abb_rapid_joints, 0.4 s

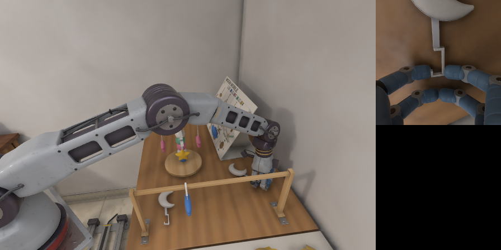R joints 30 71 51 -11 58 -23, 925 -410 751, -7 -14 -99, 100 -2 -7, 15, tips 19 -16 131, 18 15 130, -18 7 130, -18 -7 131. Torso joints 387. Base. Camera 364 -535 1382, 63 56 -53, 63 -78 -8
MoveAbsJ [29.8,71.1,51.2,-10.7,57.9,-23.2], vmax, fine, tool0;
g_MoveTo 15.2;
Set_thumb [18.9,-16.2,131.1];
Set_index [18.4,15.0,129.8];
Set_middle [-18.4,7.4,130.1];
Set_ring [-18.4,-7.3,130.5];
Set_torso [387.2];
Set_base [0.0,0.0,0.0];

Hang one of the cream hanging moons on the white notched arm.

MoveAbsJ [29.7,68.1,53.7,-11.4,57.7,-23.1], vmax, fine, tool0;
g_MoveTo 12.9;
Set_thumb [18.8,-15.3,129.8];
Set_index [18.4,13.8,130.0];
Set_middle [-18.4,7.3,129.7];
Set_ring [-18.4,-7.1,130.1];
Set_base [0.1,0.0,0.0];
